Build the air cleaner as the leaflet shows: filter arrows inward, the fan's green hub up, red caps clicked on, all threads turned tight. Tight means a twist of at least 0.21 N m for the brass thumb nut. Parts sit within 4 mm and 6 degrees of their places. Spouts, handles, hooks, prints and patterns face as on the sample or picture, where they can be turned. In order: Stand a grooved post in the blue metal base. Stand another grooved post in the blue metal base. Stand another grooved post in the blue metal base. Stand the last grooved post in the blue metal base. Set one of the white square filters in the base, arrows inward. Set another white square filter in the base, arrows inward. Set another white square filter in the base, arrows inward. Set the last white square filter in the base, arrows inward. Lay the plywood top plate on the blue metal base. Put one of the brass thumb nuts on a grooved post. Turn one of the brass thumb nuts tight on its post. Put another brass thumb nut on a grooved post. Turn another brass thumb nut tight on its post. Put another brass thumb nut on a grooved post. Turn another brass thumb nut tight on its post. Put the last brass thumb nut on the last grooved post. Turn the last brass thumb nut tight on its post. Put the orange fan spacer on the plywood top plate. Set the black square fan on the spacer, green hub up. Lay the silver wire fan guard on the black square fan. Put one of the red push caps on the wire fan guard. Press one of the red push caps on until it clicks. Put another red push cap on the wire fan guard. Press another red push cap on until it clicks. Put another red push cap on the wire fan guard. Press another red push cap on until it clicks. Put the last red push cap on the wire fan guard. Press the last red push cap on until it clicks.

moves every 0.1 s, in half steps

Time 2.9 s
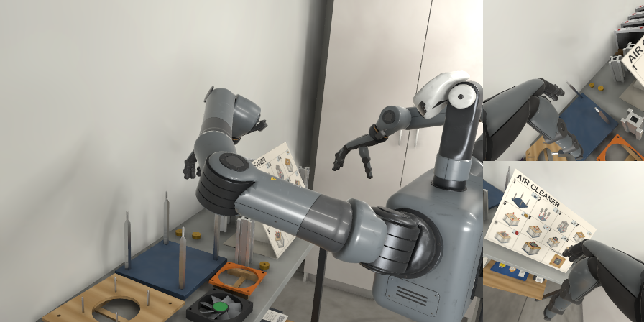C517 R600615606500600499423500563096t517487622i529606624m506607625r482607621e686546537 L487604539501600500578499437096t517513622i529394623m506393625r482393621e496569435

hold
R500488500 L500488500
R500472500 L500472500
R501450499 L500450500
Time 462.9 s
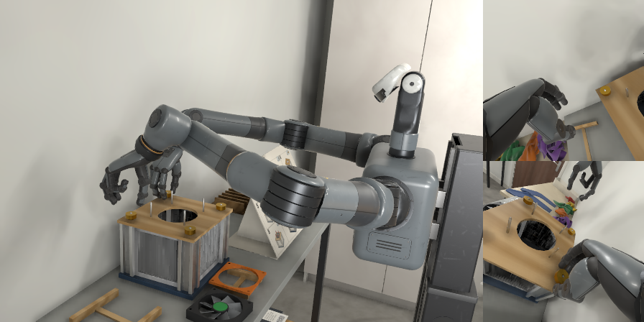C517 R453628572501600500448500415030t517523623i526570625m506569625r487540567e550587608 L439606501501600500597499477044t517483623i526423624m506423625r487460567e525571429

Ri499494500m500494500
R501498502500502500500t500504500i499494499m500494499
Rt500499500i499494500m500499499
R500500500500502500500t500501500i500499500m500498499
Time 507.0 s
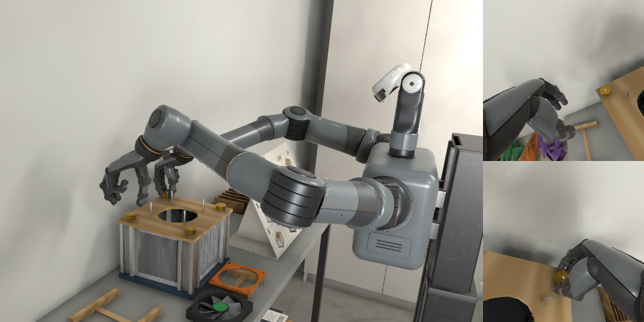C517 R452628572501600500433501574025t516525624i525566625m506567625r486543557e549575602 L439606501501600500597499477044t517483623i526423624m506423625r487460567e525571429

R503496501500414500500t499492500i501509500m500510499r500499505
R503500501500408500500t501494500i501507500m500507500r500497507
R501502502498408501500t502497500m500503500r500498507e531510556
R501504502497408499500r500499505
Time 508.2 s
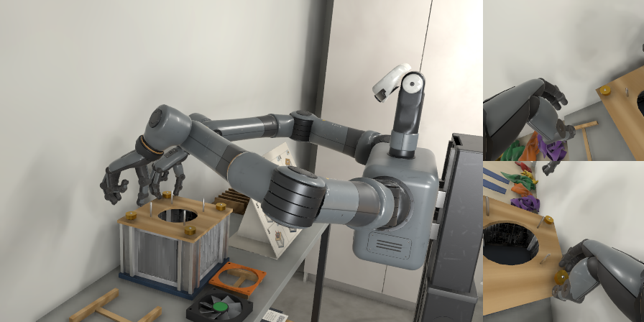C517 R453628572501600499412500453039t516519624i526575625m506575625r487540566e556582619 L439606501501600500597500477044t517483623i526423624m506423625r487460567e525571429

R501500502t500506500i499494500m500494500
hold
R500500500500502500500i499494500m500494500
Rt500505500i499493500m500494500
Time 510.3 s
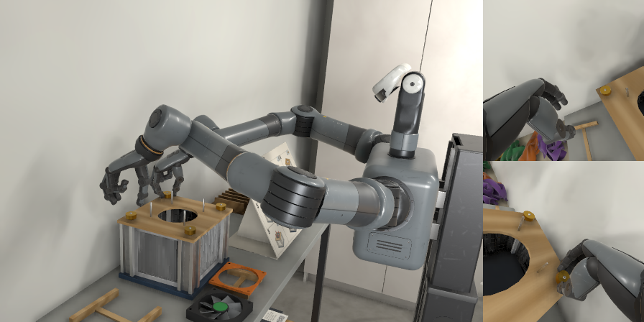C517 R453629571500600500401500489019t510528623i525561624m506565625r487541557e557577618 L439606501501600500597500477044t517483623i526423624m506423625r487460567e525571429

Rt499499500i500501500m500501500
Rt500499500i500501500m500502500
R502500504t500499499i500501499m500503499
Rt500498499i500501499m500503500
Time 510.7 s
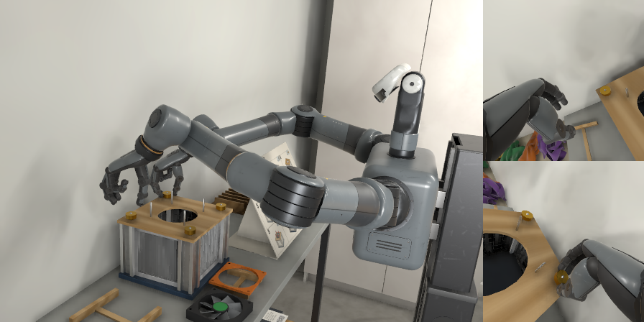C517 R453628572500600500400500490024t509525623i525565625m506567625r487541558e557577618 L439606501501600500597500477044t517483623i526423624m506423625r487460567e524571430

Rt503494500i501507500m500507500r500499503
R501500497t505490500i501514500m500511500r500499505
Rt506493501m500508500r500499506 L502500499
Ri501507500r500500505
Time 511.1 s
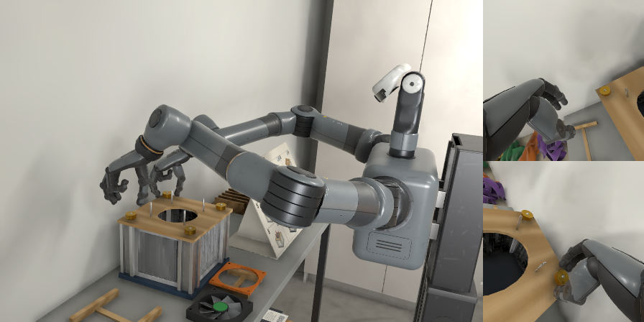C517 R453629572500600500400500490043t514517623i526577625m506577625r487540563e557577618 L439606501501600500597500477044t517483623i526423624m506423625r487460567e524571429

Rt503499500i500501500
Ri500499500r500500502
Rt501500500
Ri500499500r500500501
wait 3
R501500502
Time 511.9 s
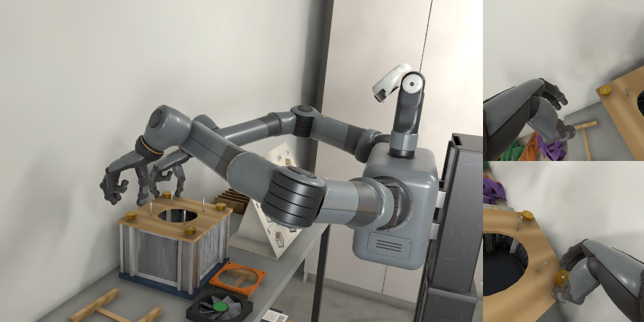C517 R453629572500600500401500490044t516516623i526577625m506577625r487540567e557577618 L439606501501600500597500477044t517483623i526423624m506423625r487460567e525572429

R504500503
R504500503 L501498502
hold
hold
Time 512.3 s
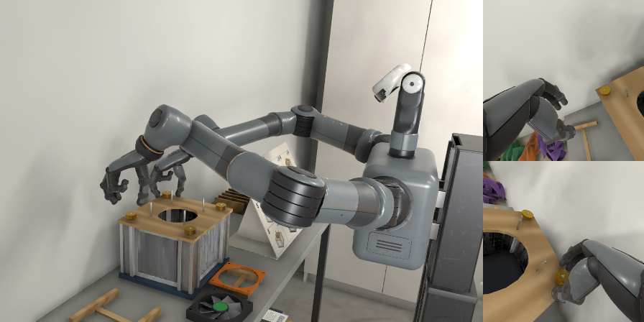C517 R453629572500600500401500490044t516516623i526577625m506577625r487540567e557577619 L439606501501600500597500477044t517483623i526423624m506423625r487460567e525571429

hold
R500480500t500501500m500499500
R502458499t501506500i500497500m500497499r500500499 L500500500
R511438495t500502500i500498500m500497500r500500501
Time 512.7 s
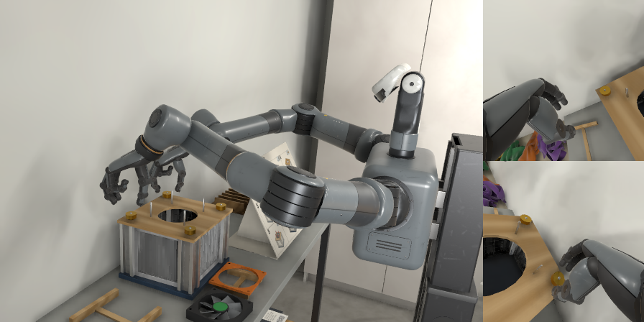C517 R454623572500600500400500490040t517519623i526576625m506576624r487540566e558576619 L439606501501600500597499477044t517483623i526423624m506423625r487460567e524571429

R528434489t500505500i500498500m500497500r500500499e517462508
R557456475499502498500t501510498i500495499m500494499r500500497
R582484463t500499500i500499500m500501500r500499500
R594498460500502500500m500502500r500500501
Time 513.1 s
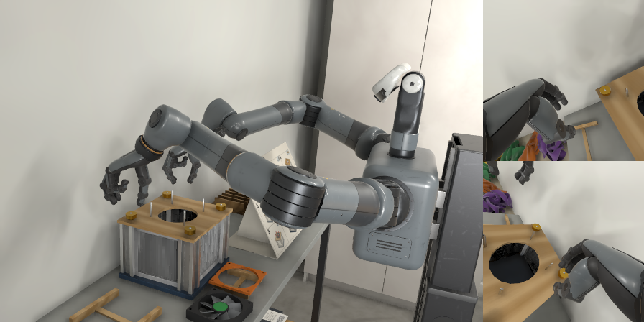C517 R467615566501600500400501491032t517524623i526573624m506572624r487540565e563569623 L439606501501600500597499477044t517483623i526423624m506423625r487460567e524571429

R596500459i500502501e539478530
R595500457
R593502458
R582508463499502498500
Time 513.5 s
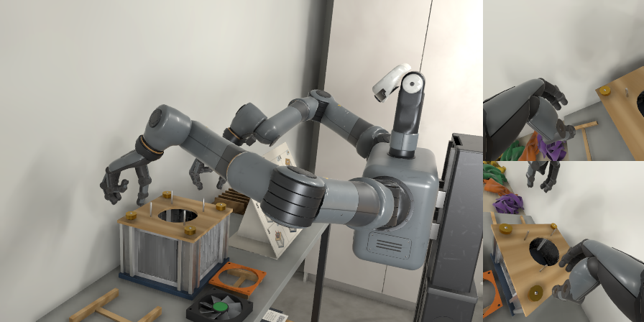C517 R485615558500600500400500492039t517519623i526574625m506575624r487540567e571566629 L439606501501600500597499477044t517483623i526423624m506423625r487460567e524571429

R566518471
R538528482
R513532494
R502522499
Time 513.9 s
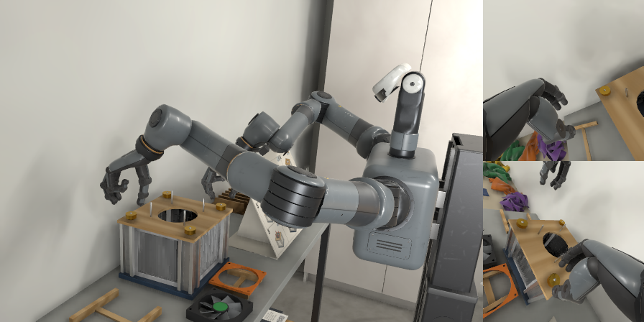C517 R495621554501600500400500493039t517519623i526574625m506575624r487540567e572567631 L439606501501600500597500477044t517483623i526423624m506423625r487460567e524571429

R499508498
hold
R500500500
R500502500
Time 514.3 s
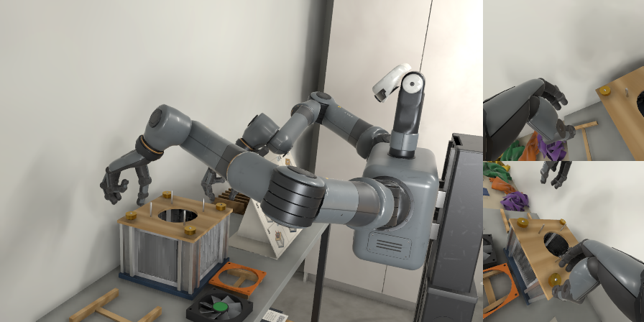C517 R494621554501600499400501493039t517519623i526574625m506575624r487540567e572568631 L439606501501600500597500477044t517483623i526423624m506423625r487460567e524571429

R500510500
R500520500e497502499
R500524500
R500522500
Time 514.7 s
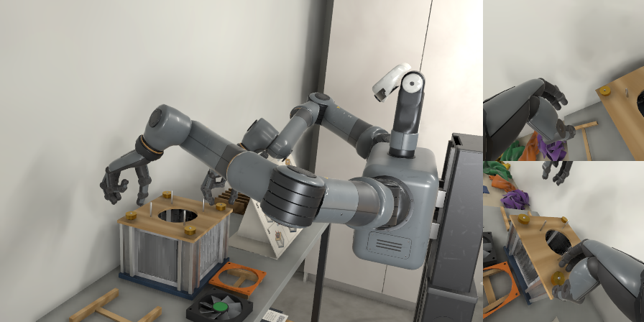C517 R494625554501600499400501493039t517519623i526574625m506575624r487540567e572568631 L439606501501600500597500477044t517483623i526423624m506423625r487460567e524571429

R500520500
R501518502
hold
R500502500
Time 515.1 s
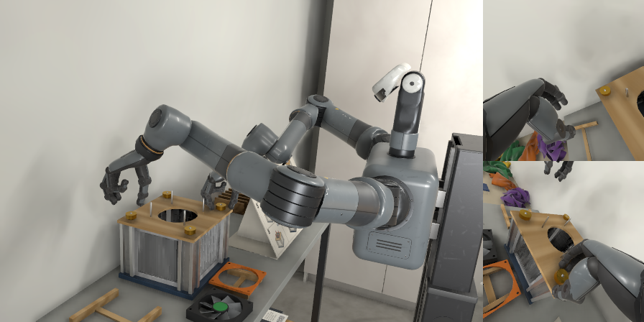C517 R494628554501600499400501492039t517519623i526574625m506575624r487540567e571570631 L439606501501600500597500477044t517483623i526423624m506423625r487460567e524571429

hold
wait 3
R500500500500502500500t500506500i499494500m500495500
hold
R500500500500502500500i499494500
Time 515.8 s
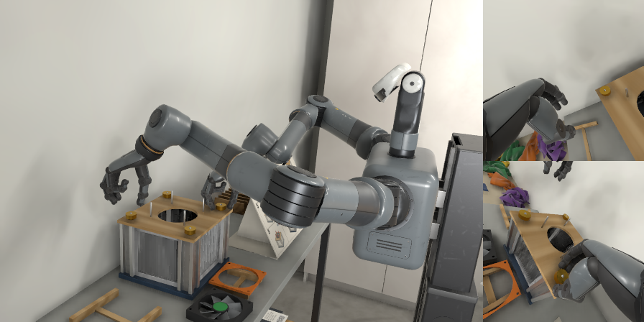C517 R494628554501600499400501493034t517521624i526572625m506573624r487540567e571570631 L439606501501600500597500477044t517483623i526423624m506423625r487460567e524571429

Rt500504500i499493500m500495500
R500498500500502500500t500504500i499494500m500495500
Rt500504500i499493499m500495500
R501500502500502500500t500499500i500498499m500495500
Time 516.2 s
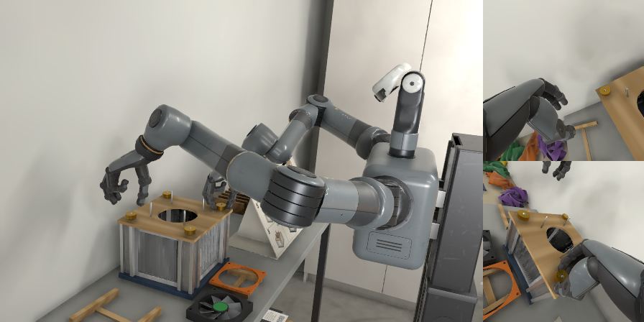C517 R494628554501600499400501495024t517525624i525565626m506567624r487540567e571570631 L439606501501600500597500477044t517483623i526423624m506423625r487460567e524571429

Rt500501500i500497499m500499500
R503500501500502500500t501513497i499491498m500495498r500500499
R503500501500506500500t503526492i499485496m500490496r500500497
R500500500502518499500t503531489i499482494m500487494
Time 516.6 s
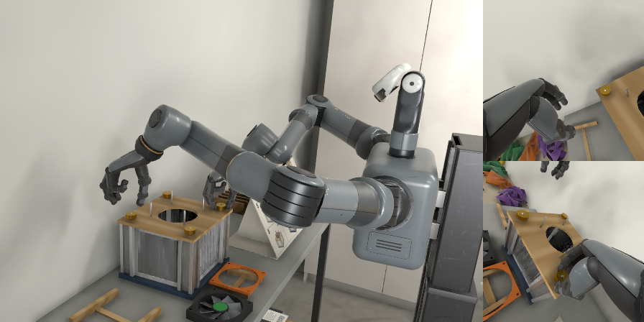C517 R494628554501600499400501496022t517526624i525565625m506565624r487540566e570570631 L439606501501600500597499477044t517483623i526423624m506423625r487460567e524571429

R500500500502534499500t503528490r500500497
R501498502500544500500t504529489r500500497
R501498502500546500500t507532487i498481493m500486493r500500497e478486473
R502498504500530500500r500500497
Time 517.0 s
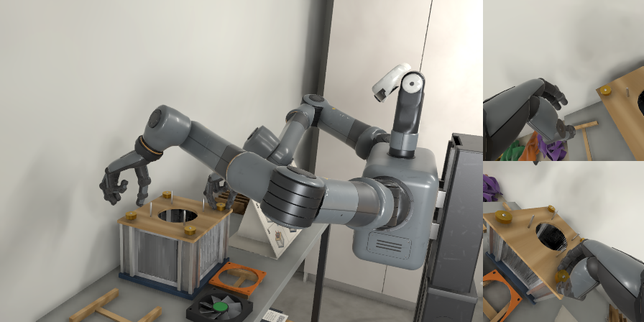C517 R494629553501600499403501526019t511528623i525563625m506565624r487540562e566569626 L439606501501600500597499477044t517483623i526423624m506423625r487460567e525571429

Rt511532487r500500497
R503498505500504500500t513531487
Rr500501498
hold
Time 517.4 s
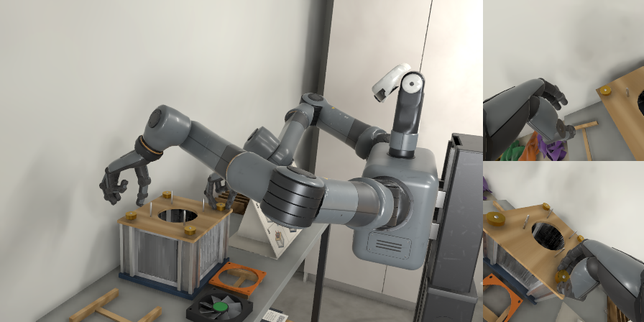C517 R494629553500600499405501530019t511528623i525563625m506564624r487541558e565568625 L439606501501600500597499477044t517483623i526423624m506423625r487460567e525571429

hold
R502498504502510499500t513532488m500486494r500501498
R502498504502516499500
R502498504500512500500t514532487r500501499
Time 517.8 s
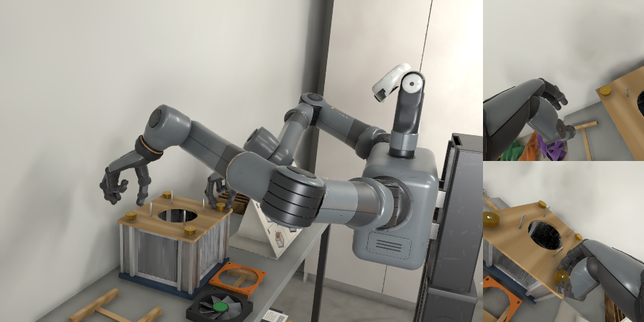C517 R494629554501600500407501536019t512528623i525563625m506563623r487542556e564568624 L439606501501600500597500477044t517483623i526423624m506423625r487460567e524571429

hold
L501500497
Rt513533487m500489496
R501498497
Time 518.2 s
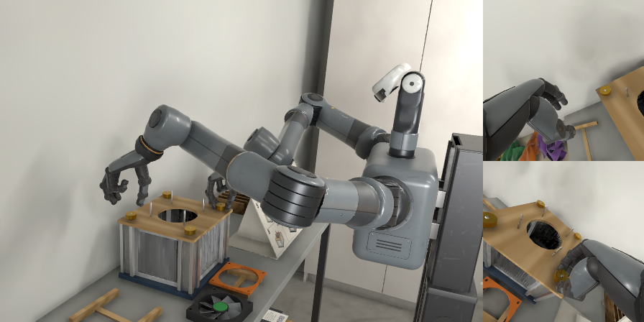C517 R494628554500600500407501537019t514528623i525564625m506562623r486542557e564568624 L439606501501600500597500477044t517483623i526423624m506423625r487460567e525571429

hold
Rt507517496i499490497m500495498
Rt499500500i500499500m500500499
Rt500499500i500501500m500501500
Rt500499500i500502500m500501500
Rt501499500i500502500m500502500
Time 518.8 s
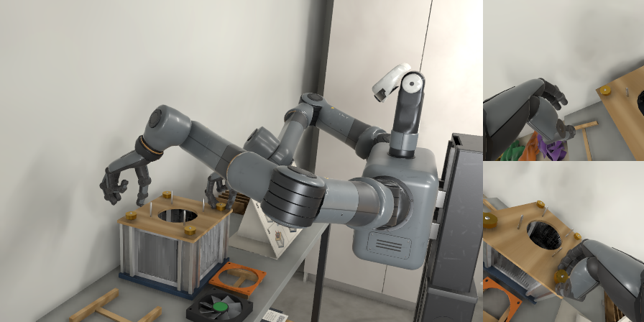C517 R494628554500600500407501537023t513525623i525566625m506564624r486542557e564568624 L439606501501600500597500477044t517483623i526423624m506423625r487460567e525571429

Rt501498500i500502500m500502500
Rt502493500i501509499m500509500r500499504
R501500502t503492500i501509499m500513500r500498506 L501500502
Rt503495500m500510500r500498507
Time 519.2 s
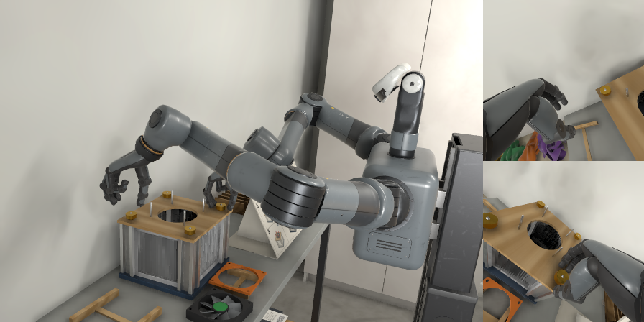C517 R494628554500600500407501537036t515520623i526573625m506572624r487541560e564568624 L439606501501600500597500477044t517483623i526423624m506423625r487460567e525571429

Ri500502500m500503501r500499505
Rr500500504
R500500500 L500498500
Rr500500502
hold
